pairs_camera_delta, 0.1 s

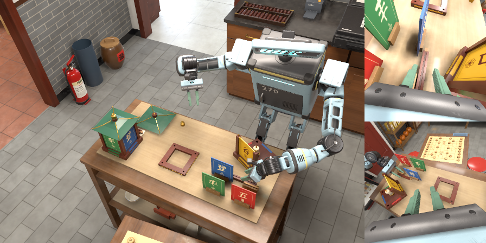R 60 -92 1835, 12 99 2, -99 12 1, 26. L 323 276 1838, -49 33 81, 50 -65 57, 40. Base. Camera 1609, -9 -69 -72

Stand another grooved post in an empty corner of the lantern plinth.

R: position x=+0 y=+0 z=+0 | L: position x=-13 y=+10 z=+18 rotation rx=+0.1 ry=-0.3 rz=+0.0 | base forward=+0 left=+0 turn_left=+0.0
